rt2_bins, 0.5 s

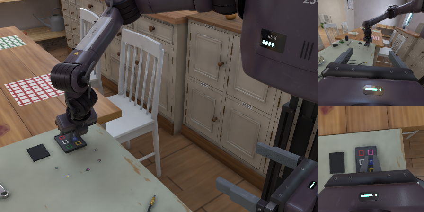R 450 -479 21, 0 -54 -84, -100 0 0, 12. L 361 98 241, 12 -99 -7, -99 -13 5, 110. Camera 712 319 577, -53 -69 -49, -80 60 0

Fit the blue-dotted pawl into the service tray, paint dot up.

0 128 130 142 129 127 128 185 128 128 128 128 128 128 0
